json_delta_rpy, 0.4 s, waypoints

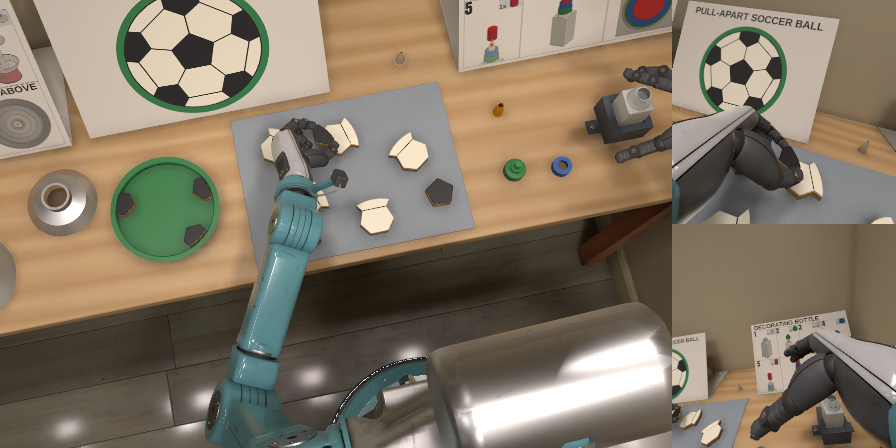R 437 -297 271, 36 72 -59, 92 -36 13, 96, tips 15 -12 123, 21 106 124, 4 106 125. L 577 115 61, 41 -63 -65, -84 -55 0, 21, tips 15 -21 125, 15 -71 125, 6 -44 66. Base. Camera 106 194 1352, 24 -5 -97, -22 -98 0

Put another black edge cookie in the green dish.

{"right": {"position": {"x": 0.0, "y": 0.0, "z": -0.1}}, "left": {"position": {"x": 4.4, "y": 124.5, "z": -1.4}, "rotation": {"roll": 0.0, "pitch": 0.4, "yaw": 25.4}, "grip": 0.07, "thumb": {"thumb_x": 1.0, "thumb_y": -6.3, "thumb_z": -0.8}, "index": {"index_x": 0.7, "index_y": 6.1, "index_z": -1.1}, "middle": {"middle_x": 0.0, "middle_y": 0.0, "middle_z": -0.1}}}
